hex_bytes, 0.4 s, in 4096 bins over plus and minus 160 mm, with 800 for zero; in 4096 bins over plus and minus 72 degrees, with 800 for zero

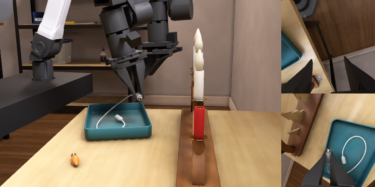R -7 180 766, 26 97 0, -94 25 -22, 13. L 12 170 973, 6 100 0, 35 -2 94, 75. Camera 257, 0 23 97, 100 1 0

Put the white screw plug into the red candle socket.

8068128087FA8027FFE05800800800800800800000
